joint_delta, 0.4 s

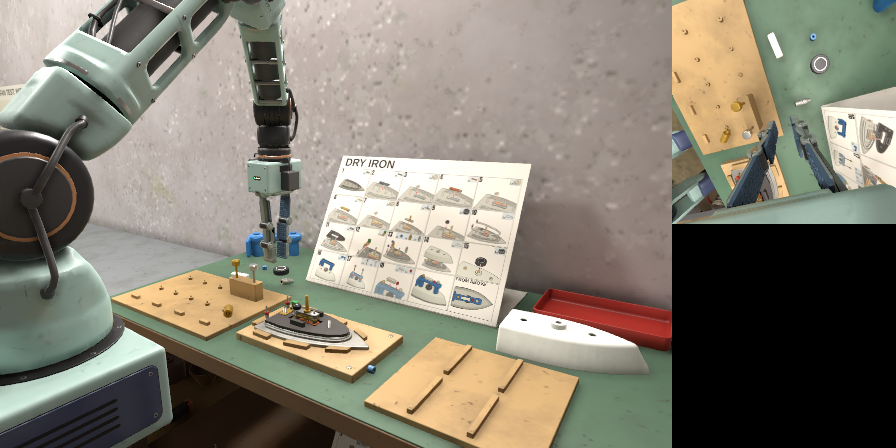R joints 5 43 37 92 -28 55 -51, 530 199 934, -1 3 -100, 100 4 -1, 25. Torso joints 368. Base. Camera -108 -480 1204, 75 62 -23, 63 -78 -2

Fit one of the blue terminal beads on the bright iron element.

R356624469243484618536500
